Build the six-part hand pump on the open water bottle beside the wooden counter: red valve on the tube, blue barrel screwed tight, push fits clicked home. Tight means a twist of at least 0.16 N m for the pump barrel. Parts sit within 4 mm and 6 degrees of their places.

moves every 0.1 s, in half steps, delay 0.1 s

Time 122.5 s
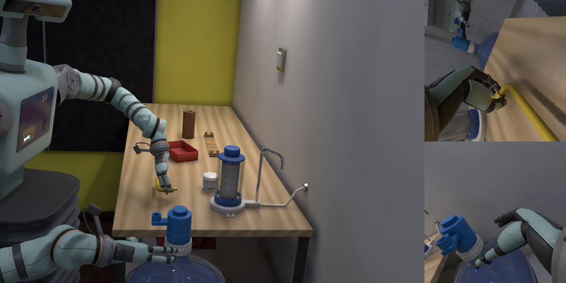C518 R478637478546534582587500451081t513492604i518585606m503586605e368633429 L475648587534594504489500599014t513474604i518448605m503448605e414589662

L498454500t501487497
L498478500
Lt501487496m500504499
hold
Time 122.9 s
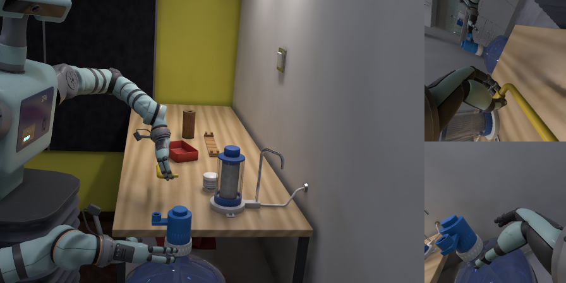C518 R478637478546534582587500451081t513492604i518585606m503586605e368633429 L475639587534594504489500599014t513475605i518448605m504448605e414582663

hold
R504502509 L498488487495494505500
R512506523 L499478473488490510500
R516510532 L501470462483486513500
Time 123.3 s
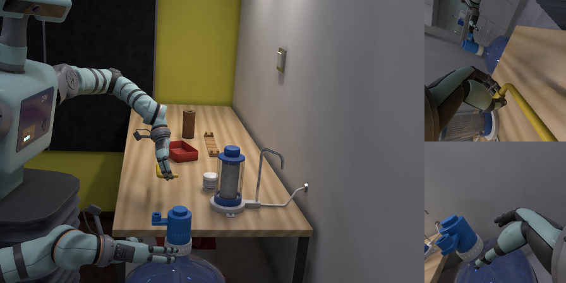C518 R478638479546534582587500451081t513492604i518585606m503586605e369633429 L475638586532595503487502599014t513474604i518448605m504447605e415582663

R519514538e525522531 L500466455479482516500
R521514541 L499462451476482518500
R521514541 L501462451476482518500
R521514541 L501464451476480518500
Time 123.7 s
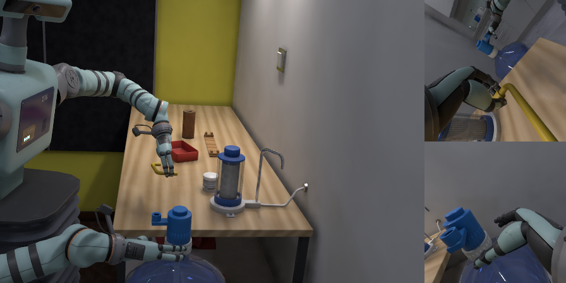C518 R484642488546534582587500451081t513492604i518585606m503586605e375640439 L475630575519598490472516595014t513474604i518448605m504447605e421585660

R519514538t500502501i500499500m500497500 L499464451476480518500t501486496m500506498
R516510532i500501500m500499500 L499464451476482518500
R512508525t500507502i499497501m500497501 L499466453476482518500m500505498
R506502513t500504500i500499499m500495500 L499466451477482516500t501487496
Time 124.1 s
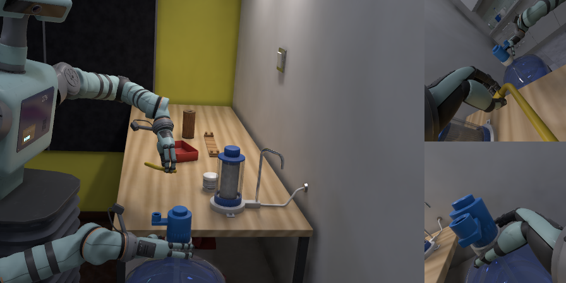C518 R488645496546534582587500451078t513494605i518583606m503585605e379643445 L476624565509597476457525587014t513474604i518448605m504448605e424588658

Rt500503500i500499499 L499466451477482516500t502486495
Rt500501499i500504499m500496500 L499468451476480518500e521534476
R498498500t500502499i500506498m500495500 L499468451476480518500e519538473
Rt500503500m500495500 L499470453477482516500
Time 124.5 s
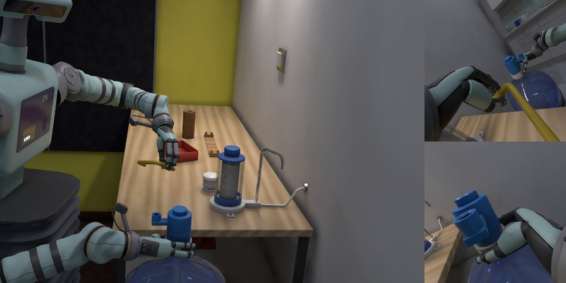C518 R489645497546534582587500451070t513498605i518582606m503580605e380643447 L476617553501592460441533574014t514474604i518448605m504448605e429593653

Rt500504500m500495500 L499470453477482516500t501485495i499510497m500506498
Rt500505500i500503499m500501500 L499472451476480518500t501487496i499509497m500505498
Rm500501500 L499474451476480518500
Rt500504500i500499500m500498500 L497476453476482518500t501485495i499510497
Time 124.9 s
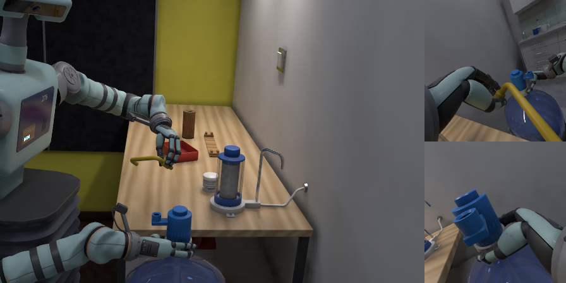C518 R489645497546534582587500451066t513502605i518584606m503577605e380643447 L476611542496583444427536558014t514474604i518448605m503448605e434601646

Rt500512500i500494501m500494499 L497476453476482518500t501487496i499509497
Rt501519499i500490502m500492499 L497480451478480518500i500508497
Rt501519499 L497482451478480518500i500509497
Rt501521499i500493501m500492500 L497486453476480518500i500508497
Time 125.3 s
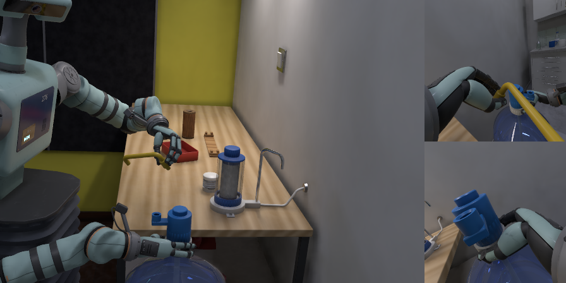C518 R489645497546534582587500451063t513503604i517580607m503576605e380643447 L476606531494571430415533540014t514474604i517448605m503448605e437612636

L497492453477480516500t500487496
L497498451477482516500
L497502451476482518500
L497510453476480518500i500508498
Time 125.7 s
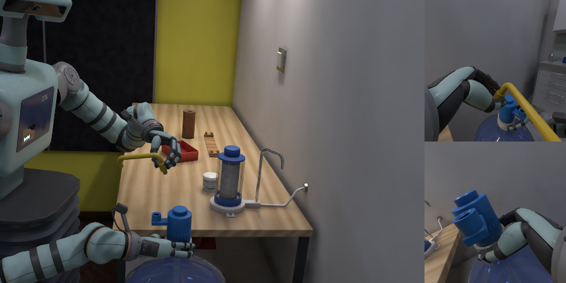C518 R489645497546534582587500451062t513503605i517580607m503576605e380643447 L476604520497557418406526522014t513474604i518448605m503448605e436624621

L495516452477480516500t501486495i500509497
L495520452477480516500t501484495i499510497m500506498
L495526452478480518500t501488496i499508497m500505498
L495528450478482518500t501486495i499509497e460530441
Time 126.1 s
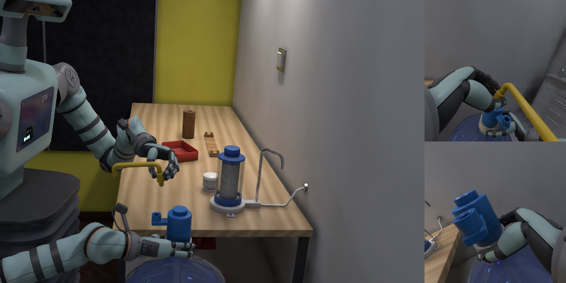C518 R489645497546534582587500451062t513503605i517580607m503576605e380643447 L476607508503541409401515503014t513474604i518448605m503448605e426637604

L497526453479482516500t501484495i500510497m501506498e477516459
L498526467483486513500t501487496i500508498m501505498e486508477
L496524481488492508500e493502495
L496514491t501488496e500500502
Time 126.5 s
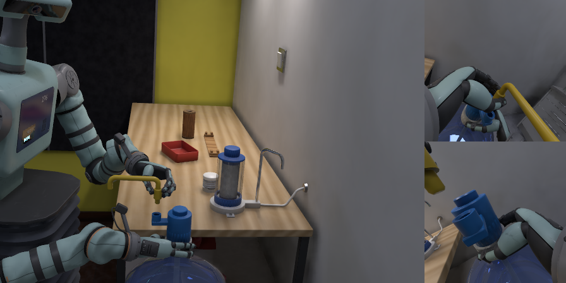C518 R489645497546534582587500451062t513503605i517580607m503576605e380643447 L476613498511527404401502489014t513474604i517448605m504448605e420641594

hold
hold
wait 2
L500496502
L499496504
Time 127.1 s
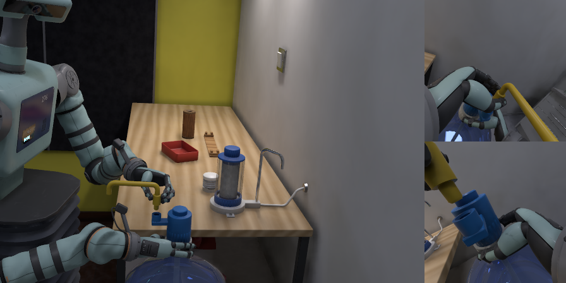C518 R489645497546534582587500451062t513503605i517580607m503576605e380643447 L476615497512525404401500488014t513474604i517448605m504448605e419641594

L499496504
hold
hold
L498504502502494498500e494502497
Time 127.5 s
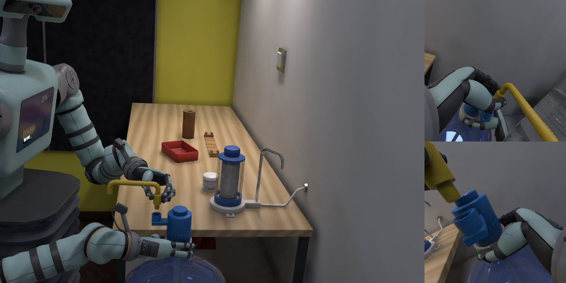C518 R489645497546534582587500451062t513503605i517580607m503576605e380643447 L476615497512525404401500488014t513474604i517448605m504448605e420641595

L496512501505490497500e491504496
Rt499521499 L494514499503492496500e495502503
L496516499e500500508
L498516502
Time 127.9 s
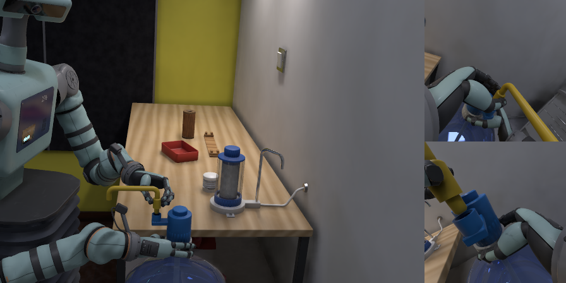C518 R489645497546534582587500451062t513503605i517580607m503576605e380643447 L476618497518527405402502482014t513474604i517448605m504448605e418642595

L500514502
L498510502500500498500
L498508502
hold
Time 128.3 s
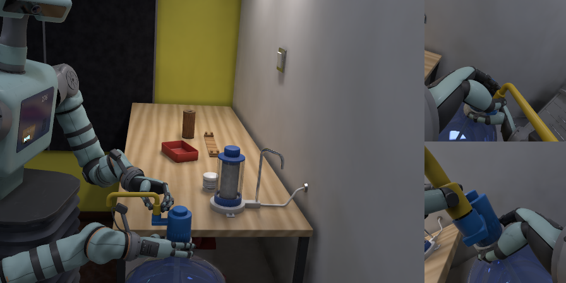C518 R489645497546534582587500451062t513503605i517579607m503576605e380643447 L476622497518527405402503482014t513474604i517448605m504448605e417642596

Lt501487496i500509497
Lt501485495i500510496
Lt501483495i499511496m500506498
Rt500526497i500491501m501490499 Lt501478491i499514494m500508496
R498498500500500502500t502541491i500480501m501485498 L498500500t504466482i498523489m500513494
R498500502499500504500t503548486i499474500m500482497 L498502500t505460476i499527486m500515493
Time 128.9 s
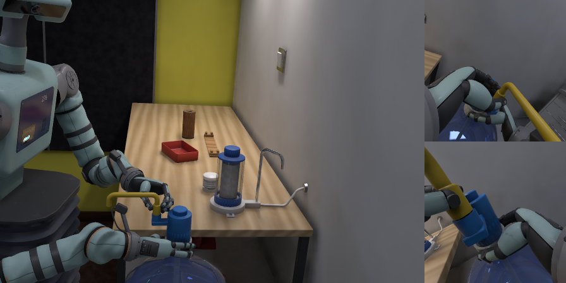C518 R489645497546534582587500451062t513503605i517579607m503576605e380643447 L476622497518527405402503482013t514474604i518448605m504448605e417642596

R500502502499500504500t503548486i499474500m500482497 L498506500t505460476m500515493
R500504502499498506500i499474500 L500510500i498528485
R500506502499498506500i499475500 L500512500
R499508504499500506500 L500514498m501516492
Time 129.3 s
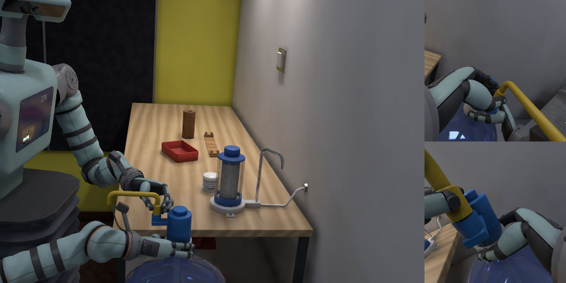C518 R489646497544536582587503452061t513504605i518578607m504575605e381643447 L475622497518526405402504482011t515472604i517448605m503448605e417642596

hold
hold
hold
R500504502500500500500 L500508500
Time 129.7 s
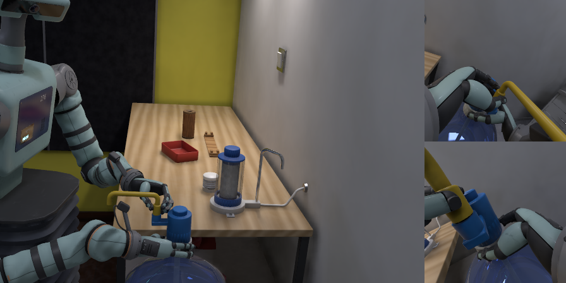C518 R489646497544537582587504451061t513504605i518578607m505575605e381643447 L476622497518526405402505482011t515472604i517448605m502449605e417642596

R500500502501500496500 L500502500
R498498502501498494500 L498496500
R498496502501498494500 L498490502
R498496502 L498492502500500502500
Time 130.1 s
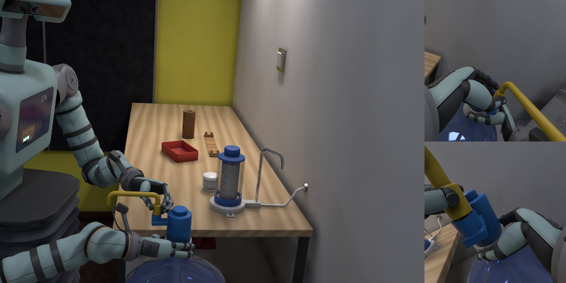C518 R489646497545535582588501452061t514503605i518578607m504575606e381643447 L476622497518527405402504482011t514472604i517448605m500449605e417642596

Lt505461475m504514493
L496494501
hold
R498496502 Lt505463478i500527486m502514493
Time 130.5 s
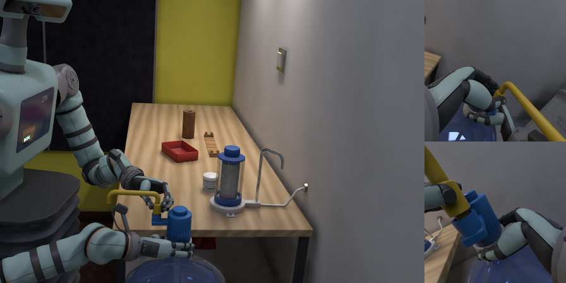C518 R489645497545534582588500452061t513503605i517578607m504575606e380643447 L476621497518527405402504482011t514472604i517448605m503448605e417642595

Lt504469484i500522490m501512495
Rt502542490i500482500m500486498 Lt503475489i500518493m501510496
Rt502536494i501486501m500488499 Lt503478491i500516494m500509497
Rt501532495i501489501m500490499 L498494500m501509496
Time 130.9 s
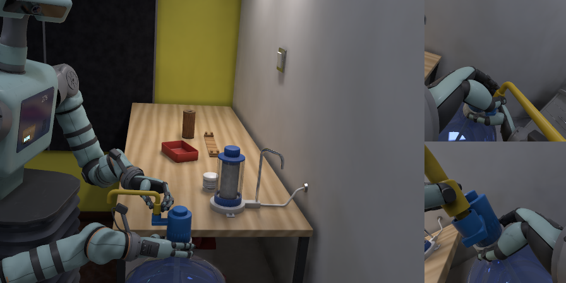C518 R489645497545534582587500452061t513503605i517578607m503575606e380643447 L476621497518527405402504482012t514473604i517448605m503448605e417642595

Rt501529496i501492501m500491499 L498490502t502483494i500512496m500507497
Rt501527497i500493501 L498484502e512494500
Rt501525498i500494501m500492499 L498478502t502482493i500513495
Rt500524498i500494501 L498476502t501486495i499510497m501505498
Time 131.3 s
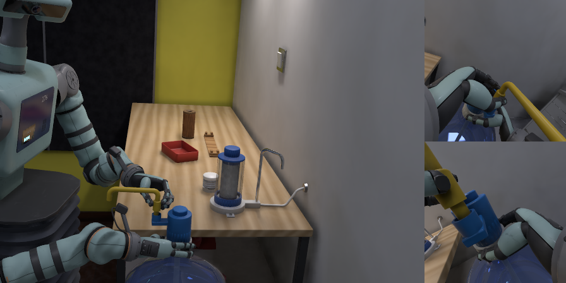C518 R489645497545534582588500452062t513503605i517579607m503575606e380643447 L476619497518527405402504482013t515473604i518448605m503448605e418642595

Rt500523498i501495500m500492499 L498480500e518492501
L498486500i500509497e518492503
Rt501522498 Lt502487496
Ri500496501
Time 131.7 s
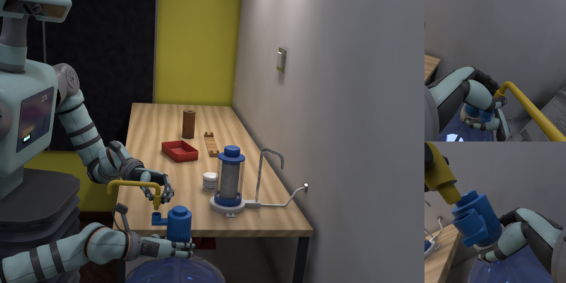C518 R489645497545534582588500452062t513503605i518580607m503576606e380643447 L476616497518527405402504482013t515474604i517448606m503448605e421640595

Lm500505498
hold
L500502502501500496500
Rt500520499 L500508502502502490500
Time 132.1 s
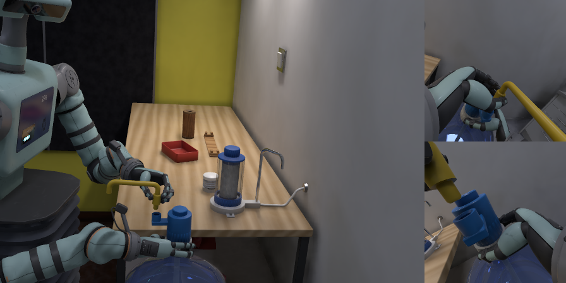C518 R489645497545534582588500452062t513504605i518580607m503576605e380643447 L476616497518527405402504482013t515474604i518448605m503448605e421640595

L497514504502502490500
L497516504503502494500
L498516502
L498516500500500498500
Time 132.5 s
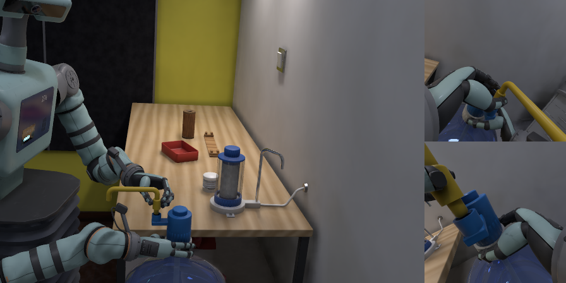C518 R489645497545534582588500452062t513504605i518580607m503576605e380643447 L475619497518528406402510484013t515474604i518448605m503448605e420641598

L498514500
L498510502
L500506502
hold
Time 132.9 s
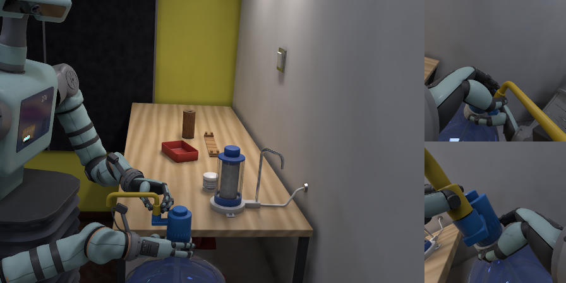C518 R489645497545534582588500452062t513504605i518580607m503576605e380643447 L475622497518527406402511484013t516474604i518448605m503448605e419641598

Lt501485495
Lt501483494i499511496m500505498
Lt501482494i499512496m500506498
R498498500t502533495i500487501m500487499 L498500500500500498500t502471487i499519492m500510496
